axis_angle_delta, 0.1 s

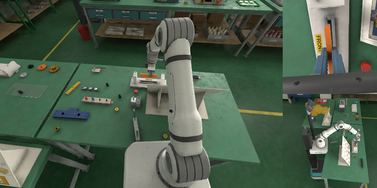R 667 52 102, 0 -1 -100, -99 14 0, 8. Base. Head -2 53. Camera -2 147 764, 60 -2 -80, -4 -100 0

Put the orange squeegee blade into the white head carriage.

position: 0.0 0.0 -0.5; gripper: 0.0
base: 0.0 0.0 0.0
head: 0.1 0.0
